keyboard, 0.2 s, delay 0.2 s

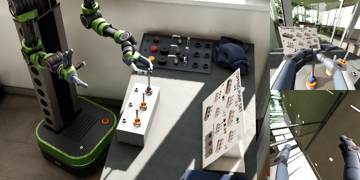R -264 1042 1147, 43 -69 -57, -42 -72 56, 126, tips 0 -75 146, 12 74 147, -12 74 147. L 25 1305 1408, 68 13 -73, -73 -2 -68, 4, tips 0 9 145, 12 -11 146, -12 -12 146. Base. Camera 1551, -2 71 70, 100 3 0

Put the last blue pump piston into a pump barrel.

L> a1 f19 x4
